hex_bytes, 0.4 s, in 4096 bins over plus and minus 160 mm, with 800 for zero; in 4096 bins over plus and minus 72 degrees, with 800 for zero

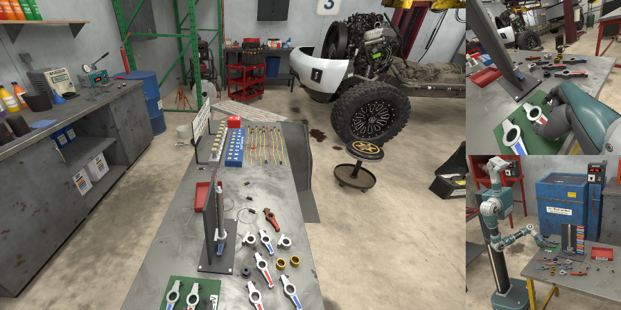R -109 677 255, -27 64 72, 93 -1 37, 27, tips 15 18 125, 15 76 126, 6 44 74, -10 40 66, -22 39 60. Base. Camera 1509, 0 54 84, 100 0 0

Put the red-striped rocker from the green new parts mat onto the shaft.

7E780C8D5800800800B4F7FB7F4800800800800800800800800800800800800800800800800
